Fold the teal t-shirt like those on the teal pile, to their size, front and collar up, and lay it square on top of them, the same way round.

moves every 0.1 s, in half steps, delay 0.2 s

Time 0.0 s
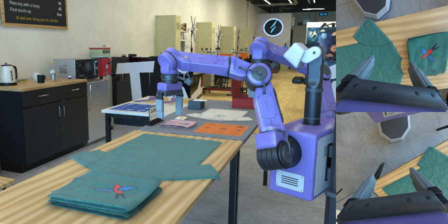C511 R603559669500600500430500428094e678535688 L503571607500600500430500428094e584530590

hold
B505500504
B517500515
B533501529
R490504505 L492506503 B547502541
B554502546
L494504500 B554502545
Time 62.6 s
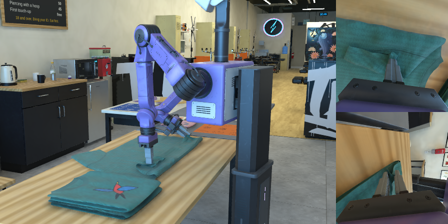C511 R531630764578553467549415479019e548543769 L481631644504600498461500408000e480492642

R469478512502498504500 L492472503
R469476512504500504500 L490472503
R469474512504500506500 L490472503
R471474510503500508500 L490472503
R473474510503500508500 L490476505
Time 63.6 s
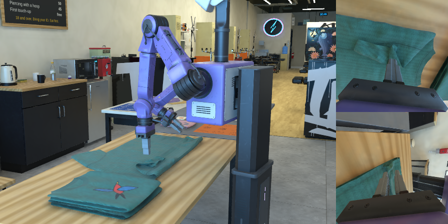C511 R522622768575559469554419477019e545539767 L477621645504600498461500408000e488484638

hold
hold
R492494503502500506515 L490494503500508500534
R483488509505500512500 L481488509502516500500
R475482512507500518500 L471484512502524502500
R471480514509500521500 L467482516502528502500
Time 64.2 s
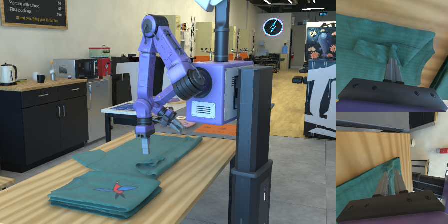C511 R521622768574559469555419477024e545539767 L477621645504600498461500408004e488483638

R467478514509500521500 L463482516500530502500
R467480516509500521500 L459482517500532502500
R463480516509500523500 L455482519502532502500
R463482518511500523500 L451482521502534502500
R461482517510500525500 L448482523502536502500
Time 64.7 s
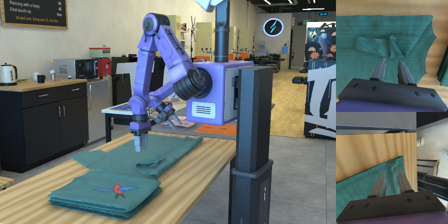C511 R516618770566570472565429473034e548534769 L471617648503600498444500417034e489482636

R459482519510500525500 L444482524502538502500
R457482519510500525500 L442484524500540502500
R455484521511500523500 L438484526500540502500
R455484521509500523500 L436486528500542502500
R452486523508500525500 L432486530502542500500
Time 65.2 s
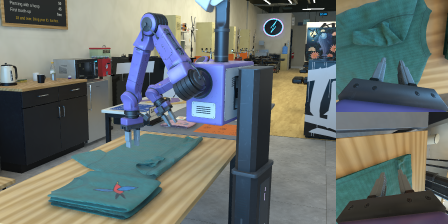C511 R508615774553582478575442468034e551531770 L460614653501600499425500434034e486482633

R452486523508500525500 L430488531502542500500
R450488523510500525500 L426488531502544500500
R448490523511500523500 L424488533502544502500
R446490523511500523500 L422490533502546502500
R446492523511500523500 L420490535502546502500
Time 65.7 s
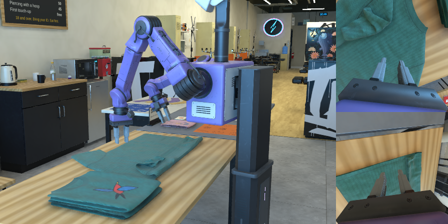C511 R498612779539591483584458465034e552529771 L447611659501600499409501458034e480485630

R446492523509500523500 L418492535500546500500
R448494523509500523500 L416494534500546500500
R448496523509500521500 L415494536500546500500
R446496525509500521500 L415494536502544502500
R446498525509500521500 L415496536502544502500
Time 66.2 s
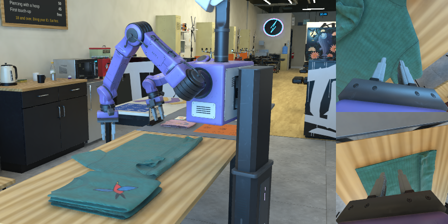C511 R488610783524596490589474463034e551530770 L431609666501600499401501489034e471492628

R446498525509500521500 L415496536502544502500
R448498523507500518500 L416498534500544502500
R450500523507500518500 L416498534500542500500
R453500521507500516500 L422500533500540500500
R467500516 L444500522502528500500
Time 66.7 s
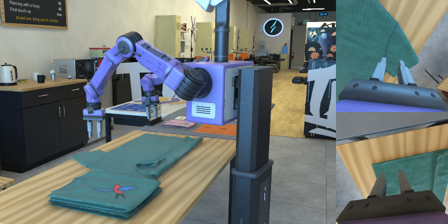C511 R477610788511599495592488462034e549532769 L414608674500600500402500521034e462503628

R482500507504500506500 L469500512
hold
hold
hold
R500500502
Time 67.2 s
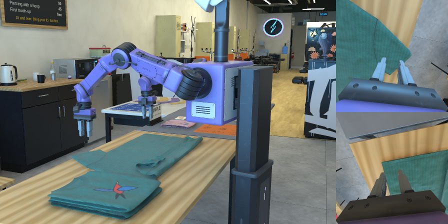C511 R471610791504600498592496462034e546533768 L403609678501600500408501538034e458512629

hold
hold
hold
R500504498 L500504500
R500516500e500518500 L500516500e502516504
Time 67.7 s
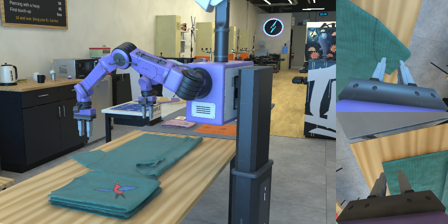C511 R471610791503600499592496462034e546533768 L403609678500600501408500538034e458512629

R500536500e500536500 L500536500e502534504
R500554500e500552500 L500554500e502550502
R500566500e500560500 L500566500e500560502
R500564500e500562500 L500564500e498560502
R500558500e500556500 L500558500e500556500
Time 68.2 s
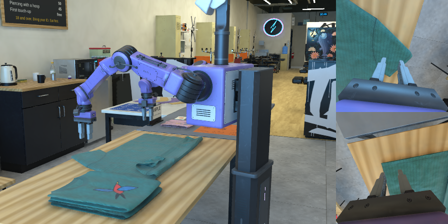C511 R471614791503600499592496462034e546538768 L403613678500600500408500538034e458517630

R500546500e502550500 L500546500e500550498
R502530500e502536500 L502530500e502536496
hold
hold
hold
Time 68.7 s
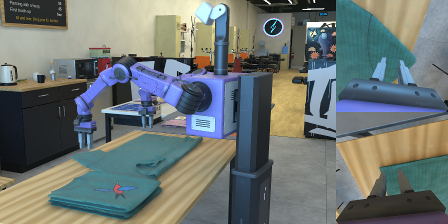C511 R471626791503600499592496462034e546549768 L403624678500600500408500538034e458527630

hold
hold
R494504502 L492504501
R490506503 L488506505
R484510503 L481510509
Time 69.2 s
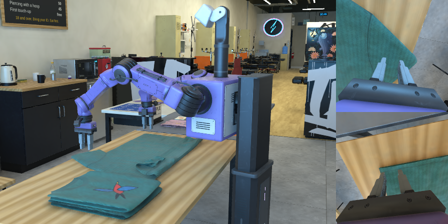C511 R471626791503600499592496462034e547550768 L403625678500600501408500538034e458528630

R482514505 L477514511498500500500
R480516507 L475516510
R480518507 L475520510
R482518507 L477520511500500502500
R484520505 L481522509
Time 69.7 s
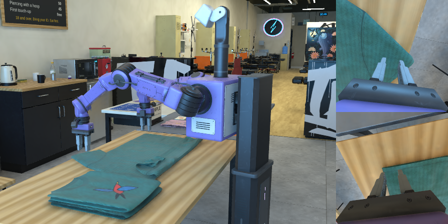C511 R468628792504600499592496462034e543552765 L399627680501600500408501538034e457533632

R486520505500500500500 L483524509
R490522503 L487524507
R492520503 L490524505
R494520502 L492522503
R496518502 L494522502
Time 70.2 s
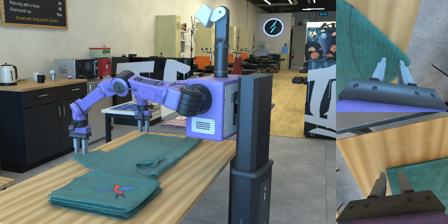C511 R465632793504600498592496462034e537557760 L396632682500600500408500538034e456541635

R498516500 L496518502
hold
hold
R500502500 L500502500
hold
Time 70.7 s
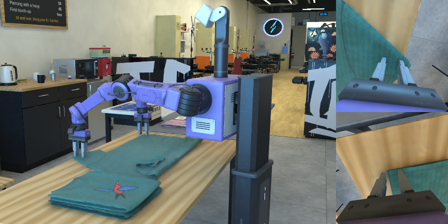C511 R464635794504600498592496462034e535561758 L395635682500600500408500538034e456546636

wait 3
R500502500 L500502500
L500504500
R500504500 L500506500
R500504500 L500508500
L500508500
R500504500 L500508500
